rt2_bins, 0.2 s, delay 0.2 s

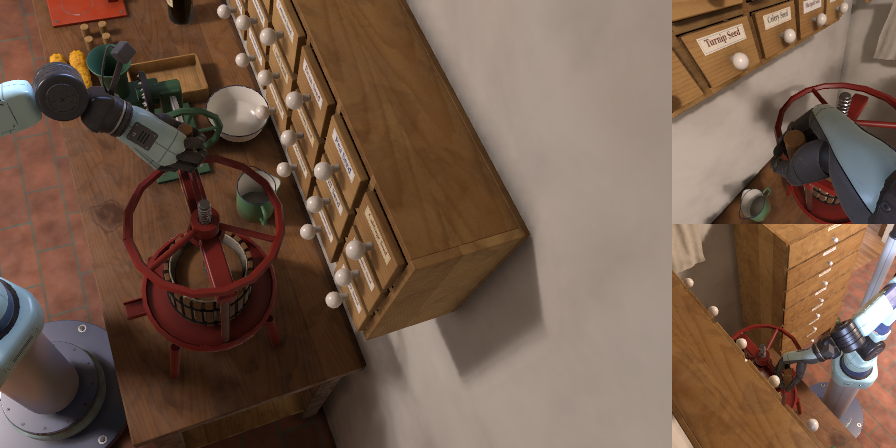R 385 -343 1243, 66 -25 -71, -36 -93 0, 5, tips 16 34 125, 21 48 121, 4 59 125, -13 64 120, -22 43 98. Camera -140 -696 2175, 46 6 -88, 41 -90 15

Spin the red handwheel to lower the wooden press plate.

0 129 89 127 127 126 116 242 128 128 128 128 128 128 128 128 128 128 128 128 129 124 126
